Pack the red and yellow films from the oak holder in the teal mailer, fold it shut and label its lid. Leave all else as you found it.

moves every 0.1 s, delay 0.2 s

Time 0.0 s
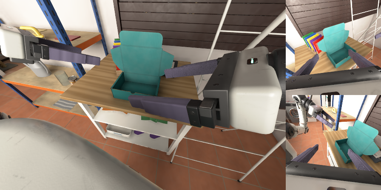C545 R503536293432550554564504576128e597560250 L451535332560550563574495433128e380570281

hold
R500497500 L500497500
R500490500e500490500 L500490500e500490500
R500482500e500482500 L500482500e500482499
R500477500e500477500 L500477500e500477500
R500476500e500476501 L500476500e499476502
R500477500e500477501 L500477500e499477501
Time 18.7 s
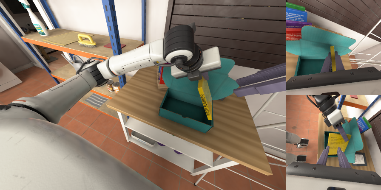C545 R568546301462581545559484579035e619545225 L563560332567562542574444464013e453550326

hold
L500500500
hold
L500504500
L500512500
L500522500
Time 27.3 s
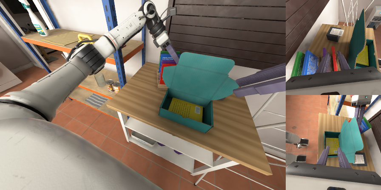C545 R567546301462581545559484579035e619545225 L547560373567574495492500400034e452537328

L512523499
L514525499
L513522499
L510517500
L505510500
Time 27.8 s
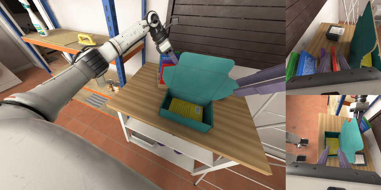C545 R567546301462581545559484579035e619545225 L553570373567574494492500400034e456541327

hold
hold
L500499500500500500474
L500500500
hold
hold
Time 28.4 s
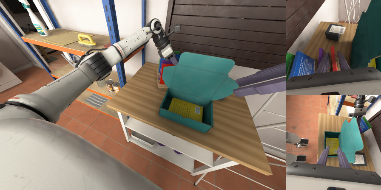C545 R567546301462581545559484579035e619545225 L555574373567574495492500400034e457542326

hold
hold
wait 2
L500490500
L499479500
L498467500500498500500
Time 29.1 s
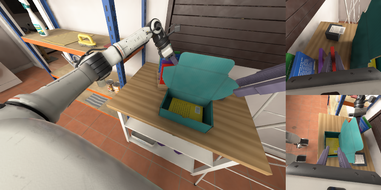C545 R567546301462581545559484579035e619545225 L554574373567574495492500400013e457542326

L495462500500496501500
L482468501499491503500
L468480502498485503500
L456488501498483503500
L450490499497484503500
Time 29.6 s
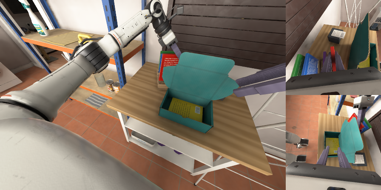C545 R567546301462581545559484579035e619545225 L549557373565576501503499400013e449535328

L448490494496485503500
L449491490496485503500
L455493481496484502500
L463495472495483500500
L476498465493484498500
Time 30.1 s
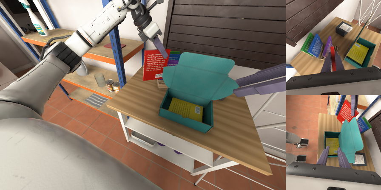C545 R567546301462581545559484579035e619545225 L522552371558579517534495406013e423535326

L490499461492484496500
L508500462492485495500
L523501465493485494500
L534503468493486492500
L540503472493486491500
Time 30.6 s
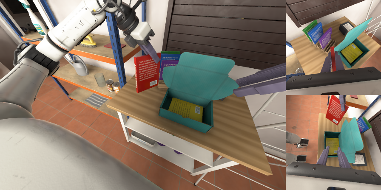C545 R567546301462581545559484579035e619545225 L516551352557578525560482422013e415536323

L545504477493486490500
L548506480494486489500
L549506483495487489500
L549505485495487489500e542505504
L547505488495487489500e541506502
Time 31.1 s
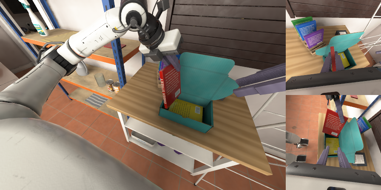C545 R567546301462581545559484579035e619545225 L540554338563571532573462443013e433539328

L543504490496487490500e539507500
L533503494497490492500
L522500496498494494500
L510501499498497497500
hold
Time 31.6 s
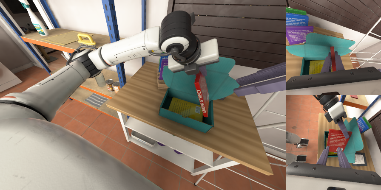C545 R567545301462581545559484579035e619545226 L562555333566562542575446462013e451541327

hold
hold
L501508500
L502518501
L501528500
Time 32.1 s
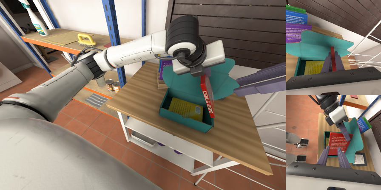C545 R567545301462581545559484579035e619545226 L563556333567562542575444464013e452542327

L500534500
L500533500
L500526500
L500519500
L500513500500500500540e497504499
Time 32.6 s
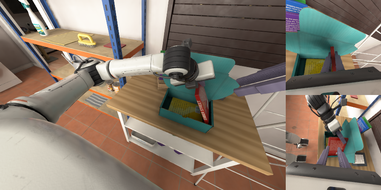C545 R567545301462581545559484579035e619545226 L564572333567562542575444464013e450552326

L499507500500500500540
L499502500500500500540
L500500500500500500540
L500500500500500500540
L500500499500500500521
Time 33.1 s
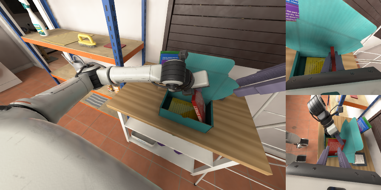C545 R567545301462581545559484579035e619545225 L564577333567562542575444464030e449553326

hold
hold
L499501501
L494505503
L488510506500500501500
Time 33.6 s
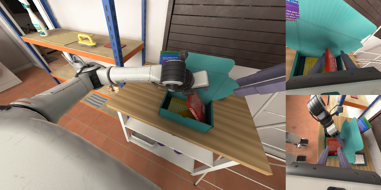C545 R567545301462581545559484579035e619545225 L564577333567562542575444464062e449553326

L483516508501500502500
L481520509501500503500
L483523508502500505500
L486525507503500507500
L489526505504500508500
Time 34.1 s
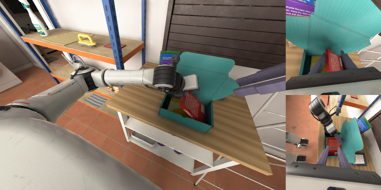C545 R567545301462581545559484579035e619545225 L556584337564563543576447463062e440557325

L492523504504500509500e505499500
L495520502504500509500
L497516501505500509500
L496512501505500511500
L497508502506500512500
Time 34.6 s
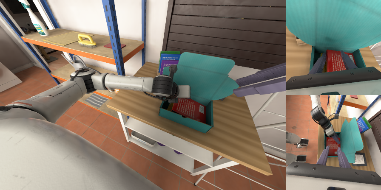C545 R567546301462581545559484579035e619545225 L551597339554569548584463460062e443558325

L498507501506499513500
L500505500505499512500
L501504499504500510500
L500503500503500507500
L497502502
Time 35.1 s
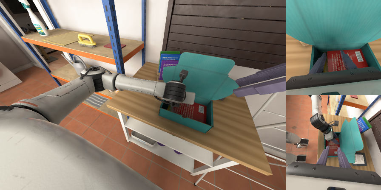C545 R567546301462581545559484579035e619545225 L550601339538574555589486458062e454555324

L495502504500500501500
L493503505
L493501505
L495496504
L499487501
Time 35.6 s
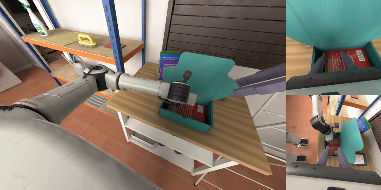C545 R567546301462581545559484579035e619545225 L549601341535574557590491457062e453554325

L501475498
L502467497e506481503
L502470497
L502477498
L501487499
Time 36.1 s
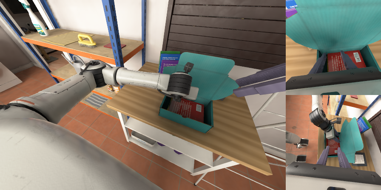C545 R567546301462581545559484579035e619545225 L548590341535574557590491457062e454547326

hold
hold
hold
hold
R501500501500500499495 L497499500500503501468
R502500503499500498500 L492497500499507503500
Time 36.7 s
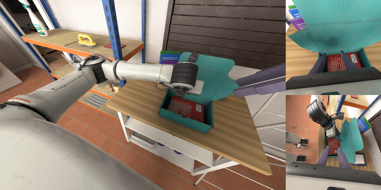C545 R567546301462581545559484579035e619545225 L549586340535575557590491457062e455546326

R503500505497500497500 L487495500498511505500
R504501506497501496500e498488507 L483494500498514506500
R506501509496501495500e499484506 L481494501497516506500
R508501510496500494500e497482509 L480494502497517507500
R509502511495500493500e496481510 L480495504498517507500
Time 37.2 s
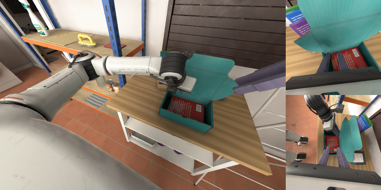C545 R569546304468585541559484579030e618540229 L541583340539579547579497439030e443543328

R510502511495500492500 L480494504498517506500
R511503512495500492500e496478507 L479494505497517506500e484497498
R512504512496500492500e497475503 L478495506498517506500e475493497
R515503512496501492500e496480504 L478495506498518505500
R515504512496501492500e494482507 L478494507498518505500
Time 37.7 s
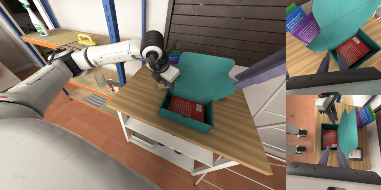C545 R575547310480592532556484581030e616528233 L530580342542586530556502417030e429539327

R517506512496500492500e493485508 L480496508498518505500
R519505513496499492500e492486508 L481496509499518505500
R520503513496499493500e491484509 L483495511499518504500
R521501514496499494500e489485512 L485496513499518503500
R520500517496498497500 L489497514499518503500
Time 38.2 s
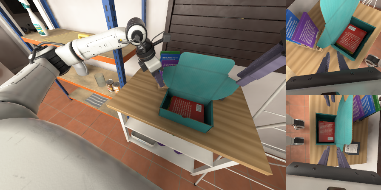C545 R585550317493597524553483583030e612520238 L519577347542590513525503403030e420537325

R517501518495497499500 L492497515499518503500
R515503516495496502500 L496496516499518502500
R513504513496495504500 L499497516500518502500
R513505507496496505500 L503498515500519501500
R513505501497496505500 L505498513500519501500
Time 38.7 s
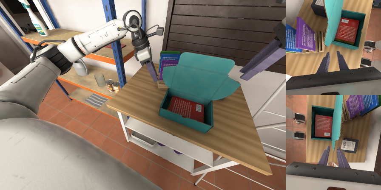C545 R594551325491598515547491588030e603516247 L516575356540592497491501400030e424536326

R511504497497497504500 L507498512500518501500
R509503496497498503500 L508497510500516501500
R506502497498499502500 L507498507500512500500
R504501498499499501500 L505499504500508500500
R502500498 L502500502500504500500
